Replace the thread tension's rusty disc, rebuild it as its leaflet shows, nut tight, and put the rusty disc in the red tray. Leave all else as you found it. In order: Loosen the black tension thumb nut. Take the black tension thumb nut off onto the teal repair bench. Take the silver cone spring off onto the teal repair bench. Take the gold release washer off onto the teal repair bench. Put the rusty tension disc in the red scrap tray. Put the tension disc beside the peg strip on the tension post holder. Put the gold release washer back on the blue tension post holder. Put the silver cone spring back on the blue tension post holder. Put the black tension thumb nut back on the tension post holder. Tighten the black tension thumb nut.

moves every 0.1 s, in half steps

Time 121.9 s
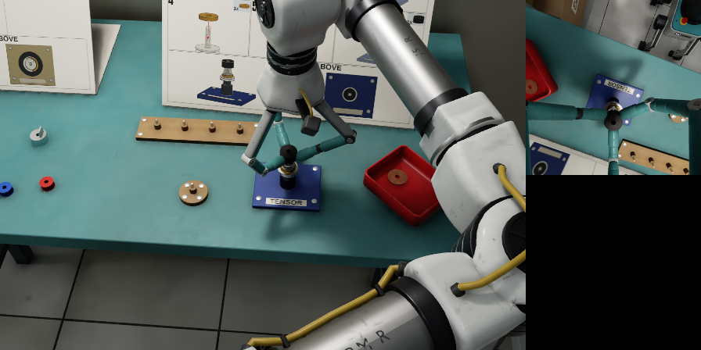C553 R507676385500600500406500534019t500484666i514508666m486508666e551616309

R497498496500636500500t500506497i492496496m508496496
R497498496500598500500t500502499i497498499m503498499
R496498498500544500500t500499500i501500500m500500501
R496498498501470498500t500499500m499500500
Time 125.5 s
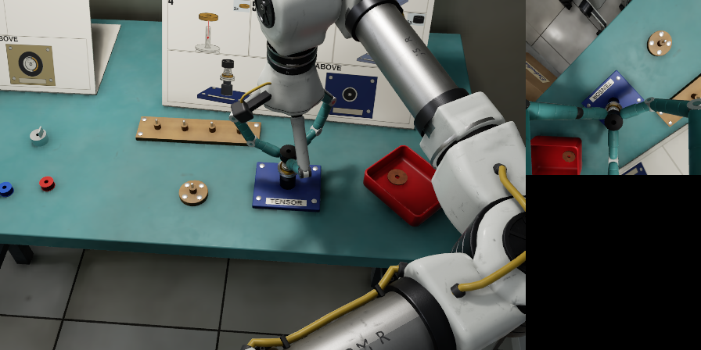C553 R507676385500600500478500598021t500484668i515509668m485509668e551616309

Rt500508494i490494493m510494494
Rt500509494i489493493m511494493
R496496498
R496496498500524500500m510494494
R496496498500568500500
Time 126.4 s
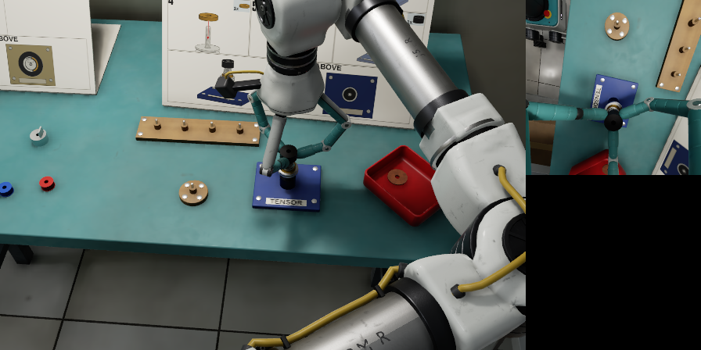C553 R507676385500600500546500589019t500485666i514508667m486508667e551617309

R497496496500646500500
R497496496500646500500
R497496496500646500500
R499496497500646500500
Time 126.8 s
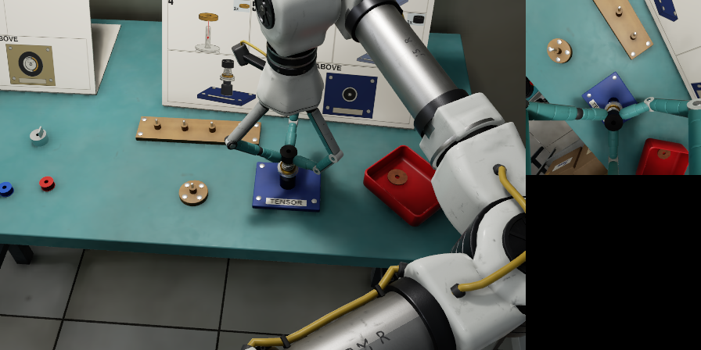C553 R507676385500600500597500526019t500485666i514508667m486508667e551616309

R499496497500646500500e501498498
R497496496500648500500
R497496496500648500500
R497496496500646500500
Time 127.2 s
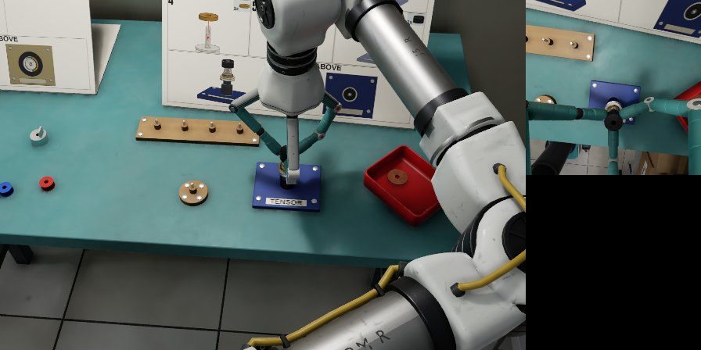C553 R507676385500600500584500446019t500485666i514508667m486508667e551616309

R497496496500646500500
R497496496500646500500e501498498
R497496496501646498500
R497496496501646498500
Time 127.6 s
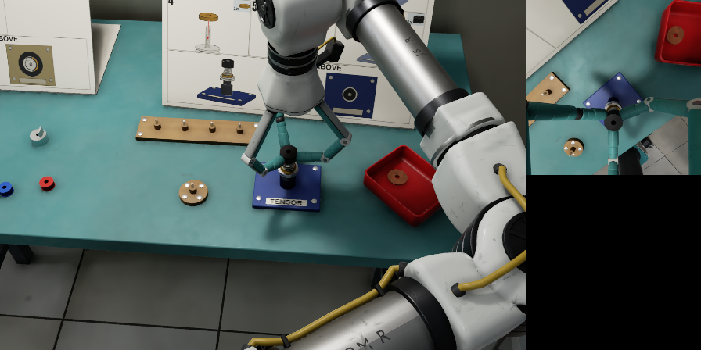C553 R507676385500600500517500401019t500484666i514508667m486508667e551616309

R497496496501646498500
R497496496500646500500
R497496496500646500500e502498496
R496496498500648500500
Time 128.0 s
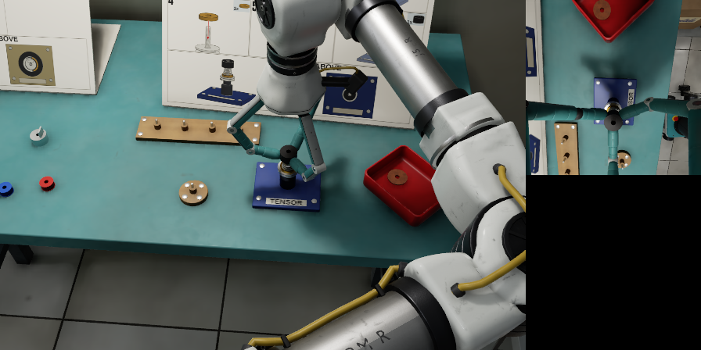C553 R507676385500600500439500421019t500484666i514508667m486508666e551616309

R496496498500648500500
R496496498501648498500t500508496m511495494
R496496498501646498500
R496496498501646498500e502498496
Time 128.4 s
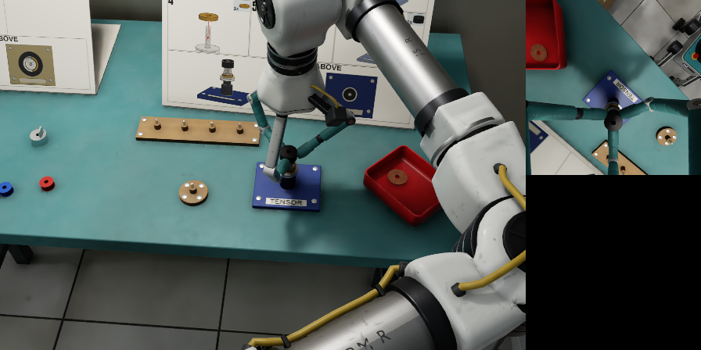C553 R507676385500600500400500493019t500484666i514508667m486508666e551616309

R496496498500646500500
R497496496500646500500
R497496496500620500500t500504498i494497497m506497497
Rt500499500i499500500m501500500
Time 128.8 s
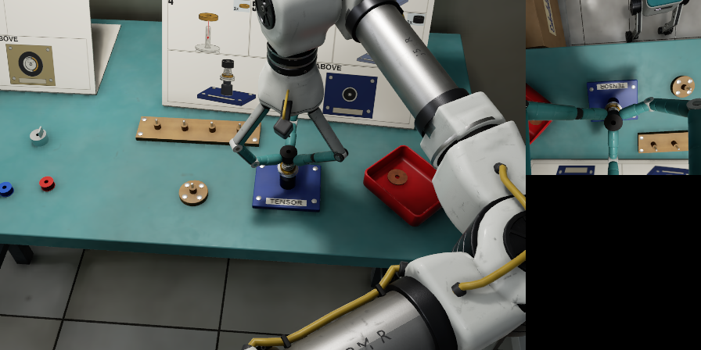C553 R507676385500600500426500567019t500484667i514508667m486508667e551616309

R496496498500506500500i501500500m499500500
R498496499500438500500t500499500i502501500m499501500
R498498499500390500500t500498500i502501500m499501500
R499498497501364498500t500497500i502501500m498501500e501496498
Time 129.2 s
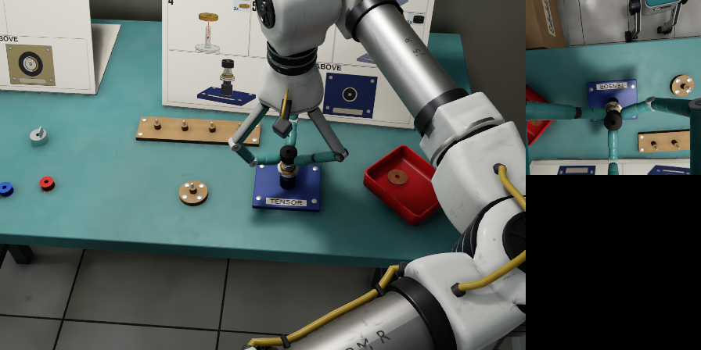C553 R507676385500600500416500554024t500482667i516509667m484509667e551616309

R497498496501358498500
R497496496500356500500i502501500m499501500
R497496496500356500500
R498496499500354500500i501501500m499501500
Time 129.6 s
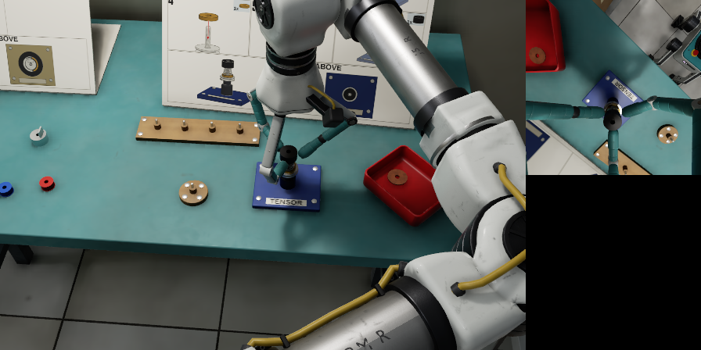C553 R507676385500600500403500476028t500479667i518510667m482510667e551616309

R498498499500354500500
R498496499500354500500e501498498
R499496497500354500500
R499496497502356501500
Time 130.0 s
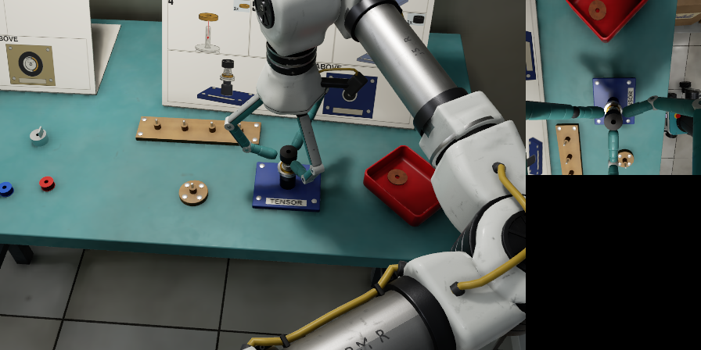C553 R507676385500600500452500412029t500479667i519510667m481511667e551616309

R497498496502356501500
R497498496500356500500
R496496498501354498500
R498496499501354498500e501498498
